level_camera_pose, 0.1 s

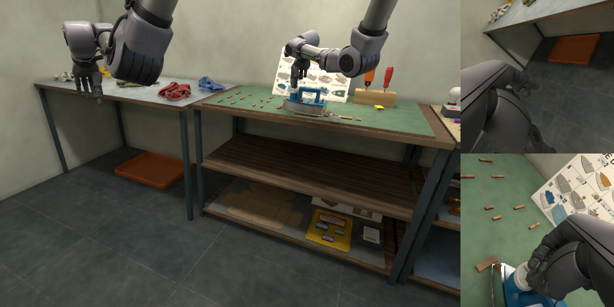R 307 231 1237, -1 100 0, 7 1 100, 2, tips 15 39 122, 21 57 124, 5 57 124, -11 40 65, -27 38 59. L -448 210 868, 0 100 0, 47 0 -88, 96, tips 15 12 123, 26 -105 124, 5 -106 125, -16 -106 122, -40 -102 103. Base. Camera 1141, 0 43 90, 100 -1 0
R577558559499600500507501600002t500500500i500500500m500500500r500500500l500500500 L388553467500600500547500412096t500500500i500500500m500500500r500500500l500500500 B500500500

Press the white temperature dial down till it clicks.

R577558559499600500507500600012t499494502i500504501m500504501
